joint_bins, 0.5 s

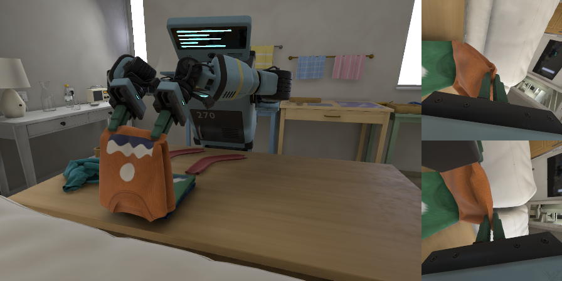R joints 133 17 -89 71 57 -63 -30, 767 -70 224, 76 10 -64, 64 -1 77, 7. L joints 131 12 -88 66 55 -65 -30, 772 49 216, 76 -6 -65, 65 1 76, 7. Torso joints 296. Base. Camera 1244 322 354, -92 -28 -27, -29 96 0

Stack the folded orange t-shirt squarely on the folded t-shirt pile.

127 147 127 178 116 111 157 13 129 146 123 179 119 111 159 12 129 128 128 128
